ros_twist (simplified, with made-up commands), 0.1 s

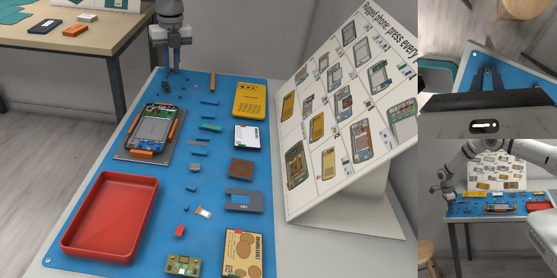R 554 489 19, 0 -1 -100, 98 19 0, 17. Camera 502 -311 407, 17 75 -64, 98 -18 5

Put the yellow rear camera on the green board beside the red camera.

twist: {linear: {x: -0.001, y: 0.004, z: -0.002}, angular: {x: 0.00, y: 0.00, z: 0.00}}
gripper: {position: 0.017}
